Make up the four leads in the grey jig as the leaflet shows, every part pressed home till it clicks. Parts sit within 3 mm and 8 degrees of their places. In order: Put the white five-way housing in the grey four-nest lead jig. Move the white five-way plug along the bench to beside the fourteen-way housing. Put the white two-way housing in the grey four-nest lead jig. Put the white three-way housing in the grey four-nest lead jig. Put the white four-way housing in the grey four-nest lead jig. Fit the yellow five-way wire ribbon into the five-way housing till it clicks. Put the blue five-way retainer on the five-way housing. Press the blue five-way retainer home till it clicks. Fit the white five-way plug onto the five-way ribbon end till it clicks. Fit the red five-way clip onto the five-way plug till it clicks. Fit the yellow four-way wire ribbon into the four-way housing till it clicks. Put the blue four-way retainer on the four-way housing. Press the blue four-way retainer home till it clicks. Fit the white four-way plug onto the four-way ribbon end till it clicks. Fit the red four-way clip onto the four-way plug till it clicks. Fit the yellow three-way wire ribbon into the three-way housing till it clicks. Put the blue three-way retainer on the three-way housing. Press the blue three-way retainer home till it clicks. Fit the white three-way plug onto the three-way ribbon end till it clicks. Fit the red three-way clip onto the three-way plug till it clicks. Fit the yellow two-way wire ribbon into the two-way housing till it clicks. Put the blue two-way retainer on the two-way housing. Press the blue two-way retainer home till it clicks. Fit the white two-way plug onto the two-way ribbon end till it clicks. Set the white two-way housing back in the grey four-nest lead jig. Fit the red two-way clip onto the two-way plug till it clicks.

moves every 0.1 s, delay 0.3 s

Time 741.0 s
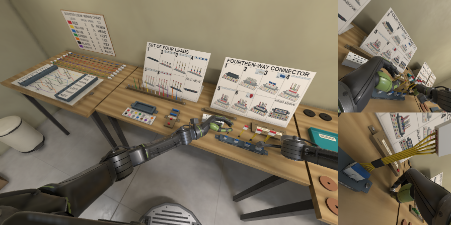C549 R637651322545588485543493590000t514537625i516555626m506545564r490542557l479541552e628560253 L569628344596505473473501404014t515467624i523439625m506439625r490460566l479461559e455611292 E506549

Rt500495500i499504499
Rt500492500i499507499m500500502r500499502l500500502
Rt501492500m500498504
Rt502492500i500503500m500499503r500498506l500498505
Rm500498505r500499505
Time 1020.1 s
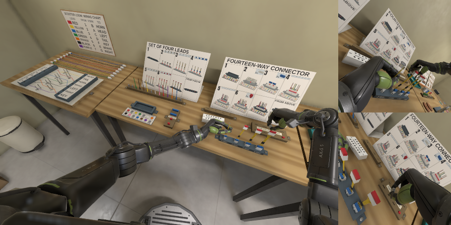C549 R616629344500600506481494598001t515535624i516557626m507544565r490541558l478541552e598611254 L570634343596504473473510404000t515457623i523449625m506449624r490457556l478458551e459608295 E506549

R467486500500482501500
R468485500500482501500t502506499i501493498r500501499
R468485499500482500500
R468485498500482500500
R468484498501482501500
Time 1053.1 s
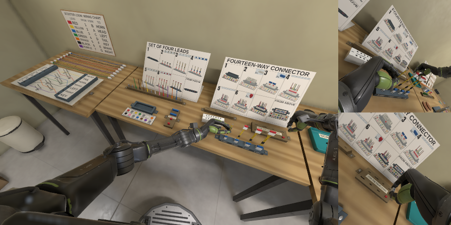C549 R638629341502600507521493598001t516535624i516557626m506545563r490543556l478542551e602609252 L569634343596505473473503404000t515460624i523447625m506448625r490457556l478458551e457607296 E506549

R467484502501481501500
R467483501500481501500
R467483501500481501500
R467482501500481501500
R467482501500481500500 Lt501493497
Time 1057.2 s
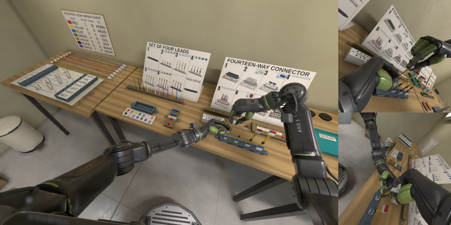C549 R571619342489599500408490538000t515536624i518555625m506545563r490543556l478542551e597604269 L569634343596505473473503404000t515460624i523447625m506448625r490457556l478458551e457608296 E506549

R499499499500503500500t505522491
R498499499500507499500
R498500499500510499500
R499500499500511499500
R499500499500509499500
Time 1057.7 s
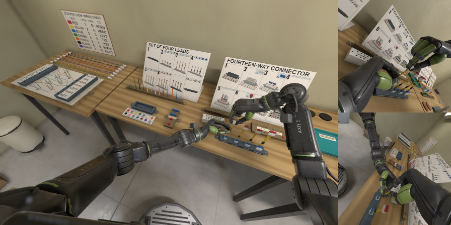C549 R571619342490599501410490543000t516535624i518555625m506545563r490543556l478542551e597604268 L569634343596505473473503404000t515460624i523447625m506448625r490457556l478458551e457607296 E506549

R499500499500506499500
Rt504522492i503478490
hold
hold
hold
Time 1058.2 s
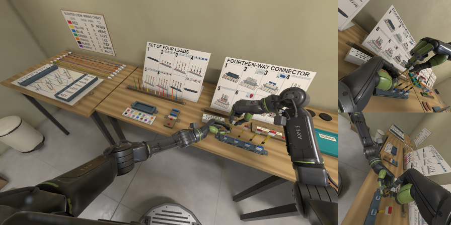C549 R571619342491600502417491554000t517535624i517555625m506545563r490543556l478542551e597606265 L569634343596505473473503404000t515460624i523447625m506448625r490457556l478458551e457607296 E506549

Rt500522491i504479490
hold
hold
hold
hold
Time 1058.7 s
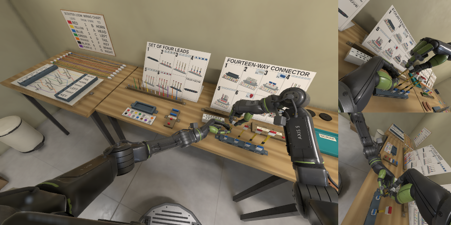C549 R571619342491600502417491554000t519536624i516556625m506545563r490543556l478542551e597606265 L569634343596505473473503404000t515460624i523447625m506448625r490457556l478458551e457607296 E506549

hold
hold
Rt501521492i504478490
hold
hold
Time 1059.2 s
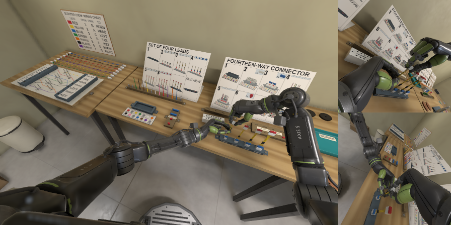C549 R571619342491600502417491554000t517536624i517556625m506545563r490543556l478542551e597606265 L569634343596505473473503404000t515460624i523447625m506448625r490457556l478458551e457607296 E506549

R499498500500497500500
R499498500500493499500t500520492
R499498500500491499500
R499498499500490499500i504479491
R499498499501492499500t501519493i504480491
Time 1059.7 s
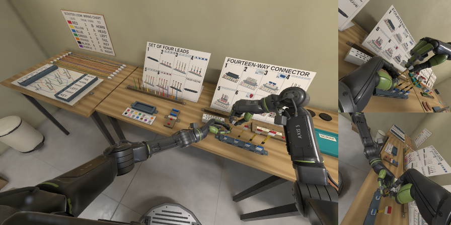C549 R571619343491600501414492550000t517535624i516556625m506545563r490543556l478542551e598605266 L569634343596505473473503404000t515460624i523447625m506448625r490457556l478458551e457607296 E506549

R499498499500494499500
R499499499500497500500 L499498498
hold
Lt501494499
hold
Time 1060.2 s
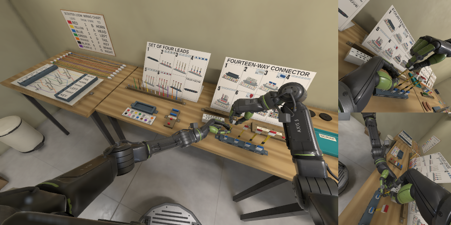C549 R571619343493600500408493539000t515535624i516556625m506545563r490543556l478542551e598603269 L569634343596505473473503404000t515460624i523447625m506448625r490457556l478458551e457607296 E506549

hold
hold
Lt501492498i500504499m499505498
hold
hold
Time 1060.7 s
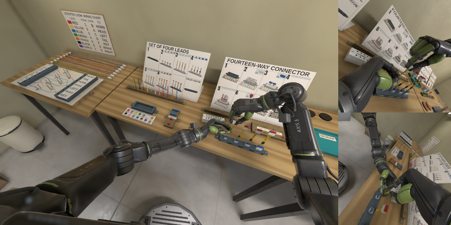C549 R571619343492600501408493539000t515535624i516555625m506545563r490543556l478542551e598603269 L569634343596505473473503404000t516461624i523447625m506448625r490457556l478458551e457608296 E506549

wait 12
Lm500503498
hold
Lt500491496
hold
hold
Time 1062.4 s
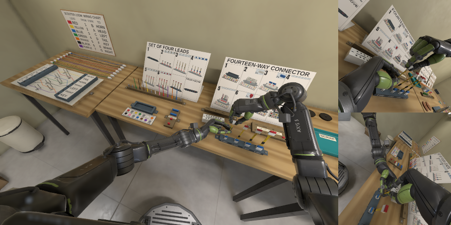C549 R571619343492600501408493539000t515535624i516555625m506545563r490543556l478542551e598603269 L569634343596505473473503404000t516461625i524448625m506449625r490457556l478458551e457608296 E506549

hold
R499499499500499500500
R499499498499498499500
R499499498499498499500
R499499498499498500500
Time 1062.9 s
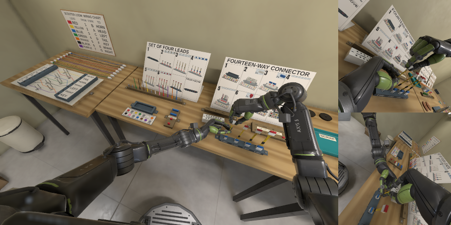C549 R571619343492600501408493539000t515535624i516555625m506545563r490543556l478542551e598603269 L569634343596505473473503404000t515460624i524448625m506448625r490457556l478458551e457608296 E506549

hold
hold
hold
hold
hold
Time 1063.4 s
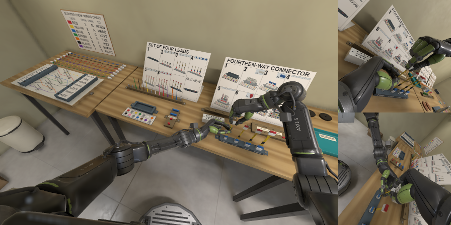C549 R571619342492600499407493536000t515535624i516555625m506545563r490543556l478542551e598603270 L569634343596505473473503404000t515460624i524448625m506448625r490457556l478458551e457608296 E506549

Lt500492498i498505498
hold
hold
hold
hold
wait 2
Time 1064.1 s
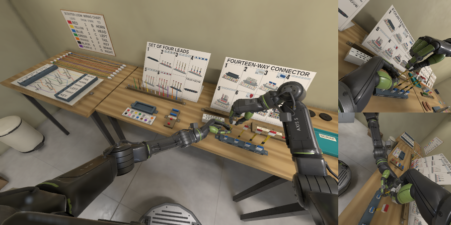C549 R571619342492600499407493536000t515535624i516555625m506545563r490543556l478542551e598603270 L569634343596505473473503404000t515461624i523448625m506448625r490457556l478458551e457608296 E506549

hold
hold
hold
hold
hold
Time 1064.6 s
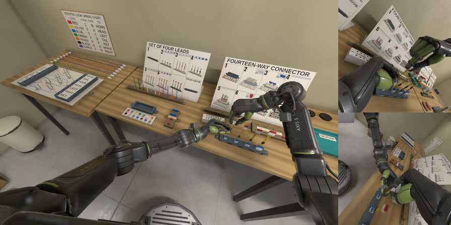C549 R571619342492600499407493536000t515535624i516555625m506545563r490543556l478542551e598603270 L569634343596505473473503404000t515461624i523448625m506448625r490457556l478458551e457608296 E506549

hold
hold
hold
hold
hold
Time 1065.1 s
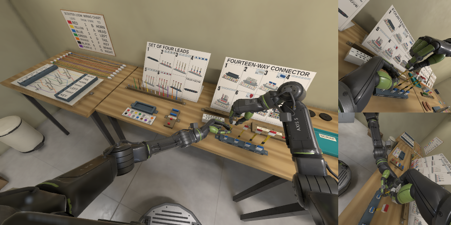C549 R571619342492600499407493536000t515535624i516555625m506545563r490543556l478542551e598603270 L569634343596505473473503404000t515461624i523448625m506448625r490457556l478458551e457608296 E506549

hold
hold
hold
hold
hold
hold
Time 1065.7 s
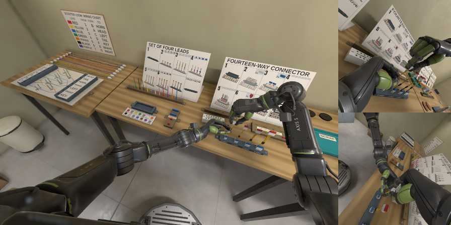C549 R571619342492600499407493536000t515535624i516555625m506545563r490543556l478542551e598603270 L569634343596505473473503404000t515461624i523448625m506448625r490457556l478458551e457608296 E506549

hold
hold
hold
Ri503481492
Lt501491497m500503499
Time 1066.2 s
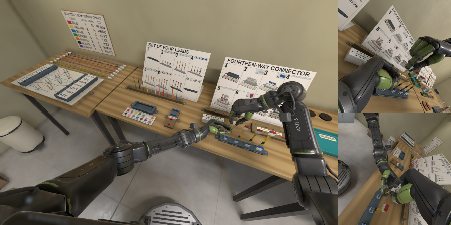C549 R571619342492600499407493536000t515535624i516555625m506545563r490543556l478542551e598603270 L569634343596505473473503404000t515461624i523448625m506448625r490457556l478458551e457608296 E506549

hold
Rt506518493
Rt509517493i496482491
Rt511517494i496482491
Rt512516494
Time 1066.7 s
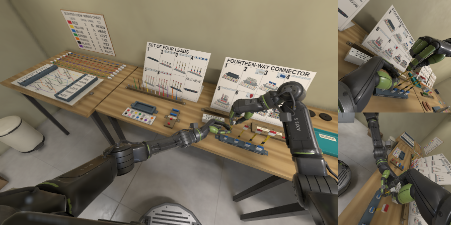C549 R571619342492600499407493536000t510538623i524553625m506545563r490543556l478542551e598603270 L569634343596505473473503404000t515461624i523448625m506448625r490457556l478458551e457608296 E506549

Rt513518494
Ri501482492
hold
Rt500521492i502483492
hold
